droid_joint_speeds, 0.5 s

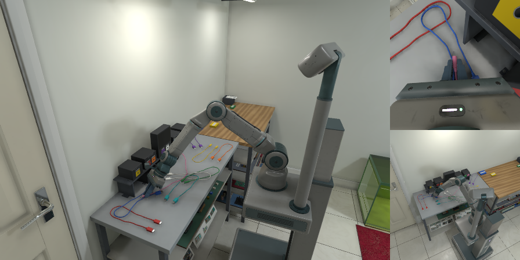R joints -6 49 17 95 61 11 -94, 665 281 16, 39 48 -79, 77 -64 -1, 10. Torso joints 472. Base. Camera 65 1116 848, 33 -85 -42, -93 -36 0

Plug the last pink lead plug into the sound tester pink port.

[-0.12, -0.17, -0.16, 0.04, -0.08, 0.13, 0.20, 1.00, 0.000, 0.000, 0.000, 0.000]
